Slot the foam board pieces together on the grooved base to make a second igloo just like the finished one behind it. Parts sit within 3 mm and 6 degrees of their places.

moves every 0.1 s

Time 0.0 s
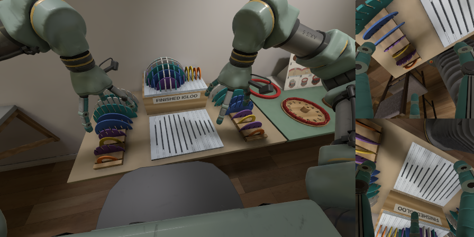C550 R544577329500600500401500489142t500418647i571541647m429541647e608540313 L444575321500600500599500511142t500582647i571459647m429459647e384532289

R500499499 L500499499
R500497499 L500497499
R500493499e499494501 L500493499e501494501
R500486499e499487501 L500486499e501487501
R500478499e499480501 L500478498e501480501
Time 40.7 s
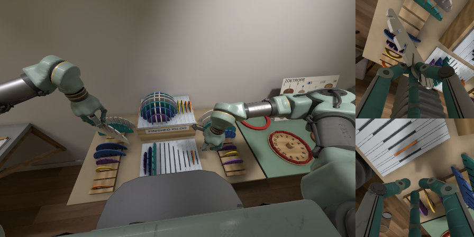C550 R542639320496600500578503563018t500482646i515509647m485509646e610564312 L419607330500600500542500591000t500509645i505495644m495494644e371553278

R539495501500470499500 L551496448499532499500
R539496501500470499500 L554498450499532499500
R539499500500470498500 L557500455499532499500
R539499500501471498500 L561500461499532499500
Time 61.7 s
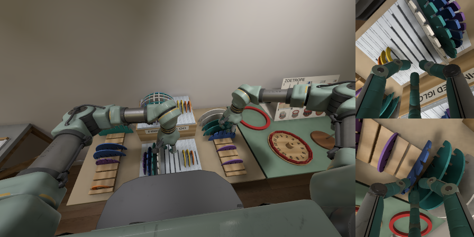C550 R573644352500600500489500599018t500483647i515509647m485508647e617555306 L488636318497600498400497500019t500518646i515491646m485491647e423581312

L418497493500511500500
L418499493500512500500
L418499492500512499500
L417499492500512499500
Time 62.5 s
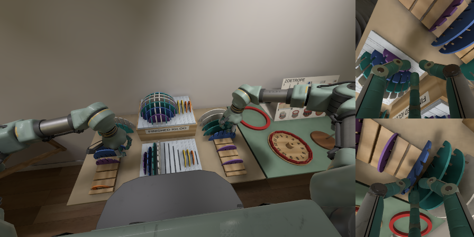C550 R574644352500600500489500599018t500483647i515509647m485508647e618555306 L434636314500600499404500527019t500518646i515491646m485491647e375572282

L419506493501511500500
L425518493500510500500
L434530494500509500500
L454536495500507500500
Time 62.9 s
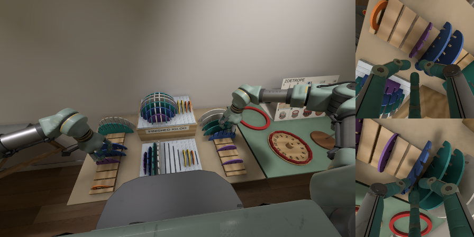C549 R574644353500600500489500599018t500483647i515509647m485508647e618555306 L410642313500600500407500537019t500518646i515491646m485491647e364570263

L473535497
L489524498
hold
L500503499
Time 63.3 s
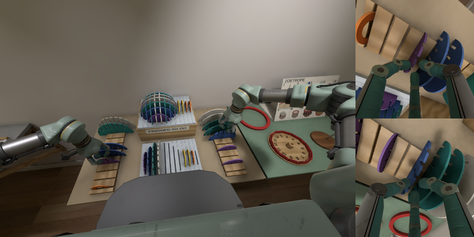C550 R574644352500600500489500599018t500483647i515509647m485508647e618555306 L405650312500600499408500540019t500518646i515491646m485491647e363572259

hold
hold
hold
hold
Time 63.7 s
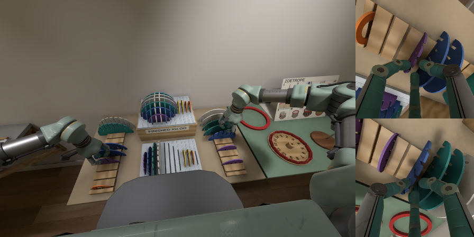C549 R574644352500600500489500599018t500483647i515509647m485508647e618555306 L405651312500600500408500540019t500518646i515491646m485491647e363573259

L501499500
L502499500
hold
hold
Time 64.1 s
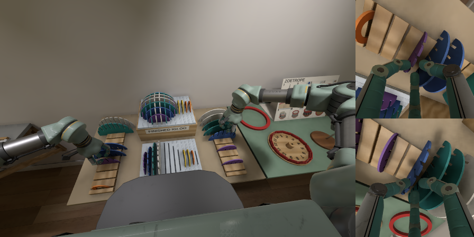C550 R574644352500600500489500599018t500483647i515509647m485508647e618555306 L405651313500600500408500540019t500518646i515491646m485491647e363573259

hold
hold
hold
hold
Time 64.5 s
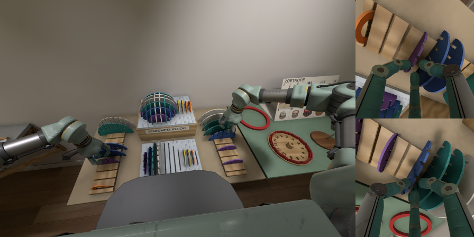C550 R574644352500600500489500599018t500483647i515509647m485508647e618555306 L405651313500600500408500540019t500518646i515491646m485491647e363573259

L500503499
L499508499
L499515499
L499519499
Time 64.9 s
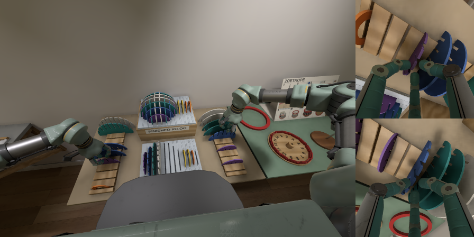C550 R574644352500600500489500599018t500483647i515509647m485508647e618555306 L405654313500600500408500540019t500518646i515491646m485491647e363574259

L500517499
L501512499
L501506499
hold
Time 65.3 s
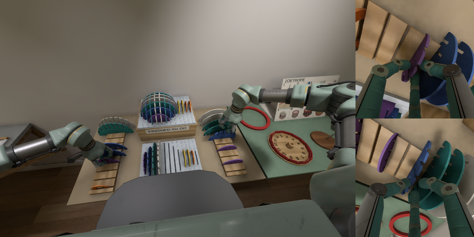C550 R574644352500600500489500599018t500483647i515509647m485508647e618555306 L405658312500600500408500540019t500518646i515491646m485491647e364576260

hold
L500499499
hold
hold
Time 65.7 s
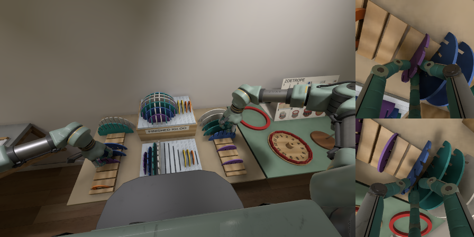C550 R574644352500600500489500599018t500483647i515509647m485508647e618555306 L405658313500600500408500540019t500518646i515491646m485491647e364576260

Lt500496500i497502500m504503500
hold
Lt500496500i496502500m505503499
Lt500496500i496502500m505503499
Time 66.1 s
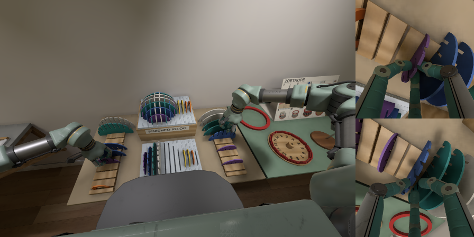C550 R574644352500600500489500599018t500483647i515509647m485508647e618555306 L405658313500600500408500540010t500513646i512493646m489494647e364576260

Lt500496500i496502500m505502500
Lt500496500i501500500m502501500
Lt500494497i491505495m508504495
Lt500482489i475514482m523513482
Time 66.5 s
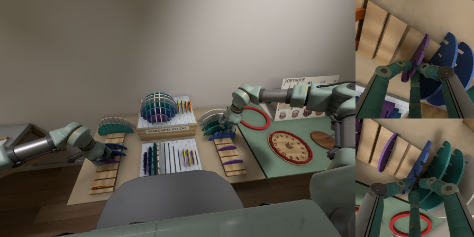C550 R574644352500600500489500599018t500483647i515509647m485508647e618555306 L405658313500600500408500540003t500509646i511493646m493497645e364576260

Lt500473479i464521466m533518467
Lt500472477i463523461m533517466
Lt500472478i463523462m533518465
Li463522463m533517466
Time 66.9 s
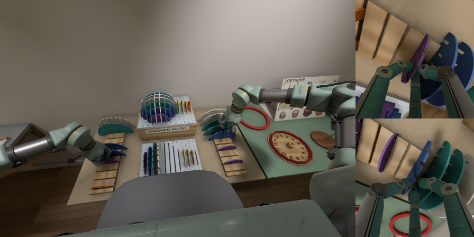C550 R574644352500600500489500599018t500483647i515509647m485508647e618555306 L405658312500600500408500540000t500507644i509494645m495499643e364576260

hold
hold
hold
hold
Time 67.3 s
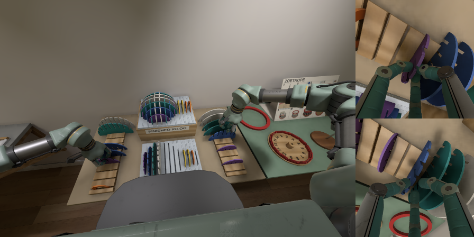C550 R574644352500600500489500599018t500483647i515509647m485508647e618555306 L405658313500600500408500540000t500507644i509494645m495499643e364576260

hold
hold
hold
L500489499
L501478499500501500500
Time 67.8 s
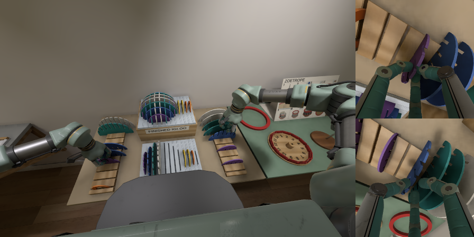C550 R574644352500600500489500599018t500483647i515509647m485508647e618555306 L405658312500600500408500540000t500507644i509494645m495499643e364576260

L503460499501502500500
L507445499500506499500
L518437499500513499500
L530436500500521499500e504474519
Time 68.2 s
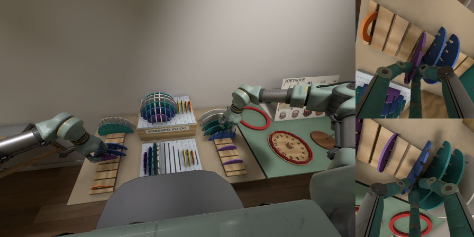C550 R574644352500600500489500599018t500483647i515509647m485508647e618555306 L407642313501600500411501546000t500507644i508493645m494499643e363570259

L545443501499527499500e511477533
L554452502499530500500e518479544
L562463502499532500500
L567472502499533499500i465523464
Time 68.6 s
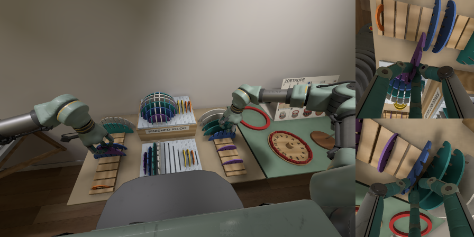C549 R574644353500600500489500599018t500483647i515509647m485508647e618555306 L424626313501600499430501572000t500507644i508493645m494500643e367562271

L570480502499533499500
L572486502499533499500
L573491502499532499500
L573494502499532499500
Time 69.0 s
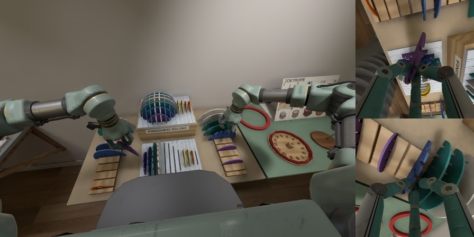C550 R574644352500600500489500599018t500483647i515509647m485508647e618555306 L447620314501600498462503593000t500507644i508493645m494500643e381560291

L574497502499532499500
L574498502499533499500
L573500502499533499500
L572503502499533499500
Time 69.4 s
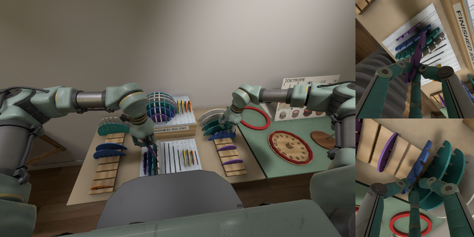C550 R574644352500600500489500599018t500483647i515509647m485508647e618555305 L472620315501600496500504600000t500507644i508493645m494500643e402559307

L571509502499532500500
L569517502499532500500
L563530502500529500500
L553544501500525499500
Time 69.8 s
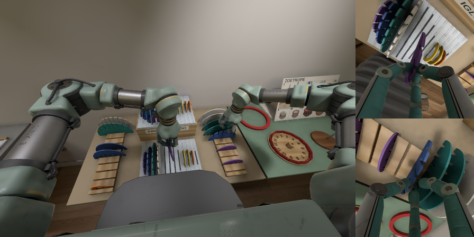C550 R573644352500600500489500599018t500483647i515509647m485508647e618555305 L495625316498600494536506593000t500507644i508493645m494500643e426560317

L535558500500517499500
L519566500
L506561499501504499500
L501549499
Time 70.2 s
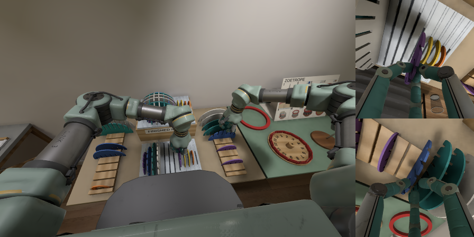C550 R573644352500600500489500599018t500483647i515509647m485508647e617555306 L504645317497600494549507587000t500507644i508493645m494500643e437572317

L499530499
hold
hold
hold
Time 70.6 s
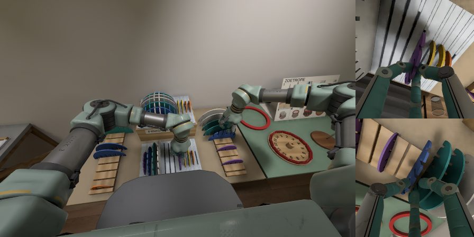C550 R573644352500600500489500599018t500483647i515509647m485508647e618555306 L505653317498600495550506586000t500507644i508493645m494500643e438578316

hold
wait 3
L498498498
hold
hold
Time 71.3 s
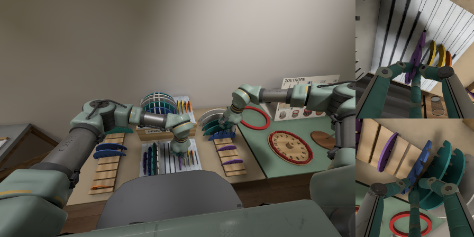C550 R573644352500600500489500599018t500483647i515509647m485508647e618555306 L504653317498600495550505586000t500507644i508493645m494500643e437578316

hold
R499503498 L498502500498502498500
R500508498 L498504501497504496500
R500515498 L498505501
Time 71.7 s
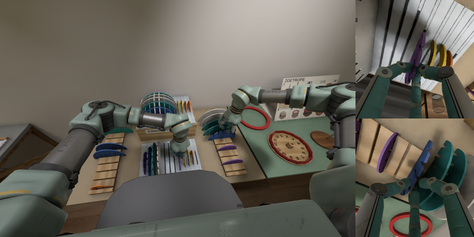C550 R573646352500600500489500599018t500483647i515509647m485508647e617555306 L504654317500600493552506585000t500507644i508493645m494500643e436578316

R499519499 L498504500499503498500
R499518499 L499506499
R499512499 L499508499
R500506499 L499506501
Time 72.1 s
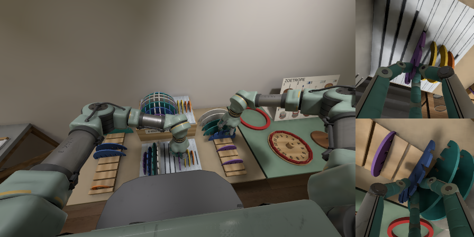C550 R573651352500600500489500599018t500483647i515509647m485508647e616559307 L504657317501600492554506584000t500507644i508493645m494500643e435580315

L499504502
L499504500503500500500
L499505497506500501500
hold
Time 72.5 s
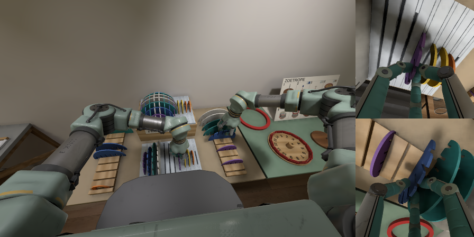C550 R573652352500600500489500599018t500483647i515509647m485508647e616559307 L504659318501600496554503584000t500507644i508493645m494500643e436581315

R499498498 L499501497504500500500
hold
hold
hold
Rt500505500i497498500m504498500 Lt500479485i471519475m528513476
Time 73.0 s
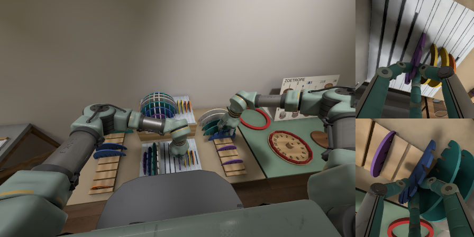C550 R573652352500600500489500599018t500483647i515509647m485508647e616559307 L504659317501600498554501584000t500507644i508493645m494500643e436581315

Ri496498500m505497500 Lt500492496i489507494m511505494
Rt500506500i496498500 Lt500501500i501500500m499500500
Rt500505500i496497500m505497500 Lt500502500i502499500m498499500
Rt500501500i496497500m501499500 Lt500503499i502499499m498499499
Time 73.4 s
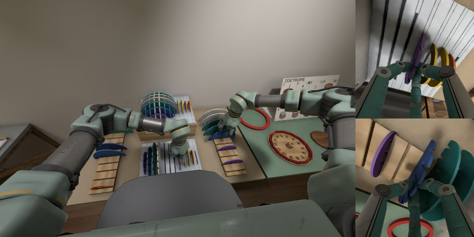C550 R573652352500600500489500599009t500488647i511507647m489506647e616559307 L504659318501600498554501584004t500510645i510492646m492499644e436581315

Rt500507496i493496496m508495495 Lt500502499i502499499m498498499
Rt500520488i478487483m523486482 Lm498498500
Rt500531478i467480468m534479467
Rt500533475i468479466m533478465
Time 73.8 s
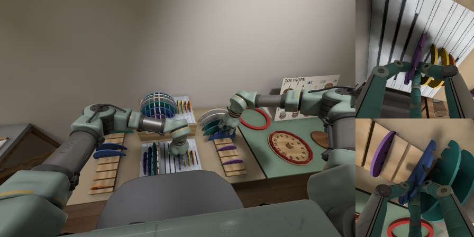C550 R573652352500600500489500599000t500490646i505505644m495505644e616559307 L504659317501600498554501584009t500512644i511491645m490497643e436581315

Ri468479465m532478466 Lt500502501i501500501m498498501
Rt500531476i468479466m533479465 Lt500504502i502500501m497496502
Lt500504502i503501501m496496502
Lt500503502m497496502
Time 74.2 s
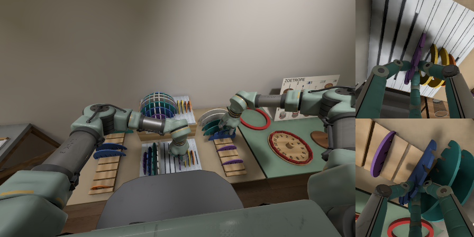C550 R573652352500600500489500599000t500491645i505505644m496505644e616559307 L504659317501600498554501584015t500515646i514491646m487494645e436581315

Ri468479466 Lt500502501
Lm498498501
R499494499 L499494499t500501500
R499486499 L499486499
R498473498500501499500 L498471499500499500500
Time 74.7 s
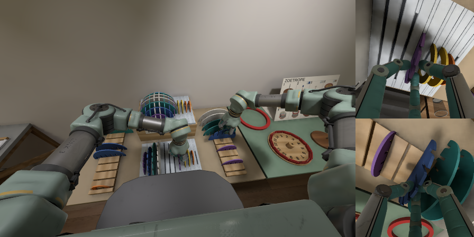C550 R573651352500600500489500599000t500491645i505505644m496505644e617559306 L504657317501600498554501584018t500517647i514492646m485491646e435580315

R496459496500503499500 L496455500500498500500
R491450491500508499500 L488444504500493500500
R482446482500515500500 L475439509500487500500
R473449474500522499500 L461445515500480501500
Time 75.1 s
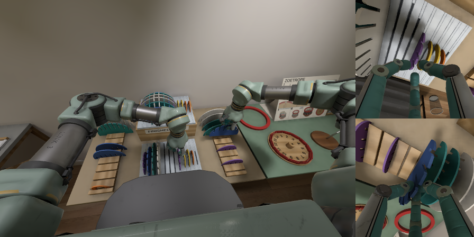C550 R571636350500600500497500600000t500491645i505505644m496505644e618551304 L501641319501600498548501588018t500517647i514492646m485491646e431570317

R465457467500528499500 L449455519500474501500
R460467463500531499500 L442468523500471501500
R456476460500532499500 L437478525500469500500
R454482460500532499500 L435486526500469500500
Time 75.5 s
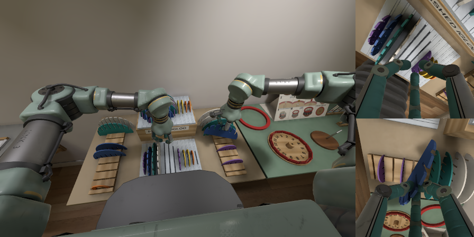C550 R559624339501600500530499595000t500491645i505505644m496505644e617546305 L483629327501600499519501598018t500517647i514492646m485491646e414562313

R451487461500532499500 L434492526500469500500
R449491463499532499500 L434496526500469501500
R446495465499532499500 L434498527500469501500
R444497469499532500500 L434499527500469501500
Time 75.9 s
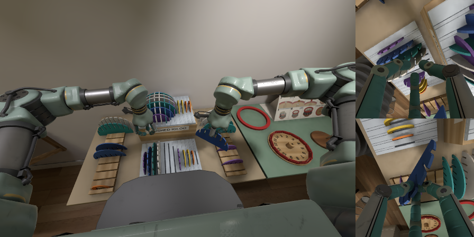C550 R542621327503600499562499578000t500491645i505505644m496505644e608547313 L462627336501600499482501598018t500517646i514492646m485491646e398561305

R442498473500532500500 L433499527500469501500
R441499478500532500500 L433499526501469501500
R439500482500532499500 L433499526501469501500
R438502487499532499500 L434499526501469501500
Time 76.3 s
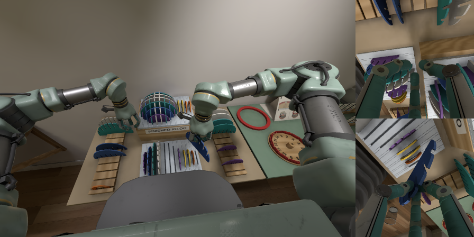C550 R523621319503600498586498551000t500491645i505505644m496505644e590551324 L440627346501600499449501586018t500517646i514492646m485491646e388561297

R438505490499532500500 L434499527500469501500
R443514494499529500500 L435499527500469501500
R451526496500524500500 L435500526500469501500
R465540497500517500500 L438507525500471501500
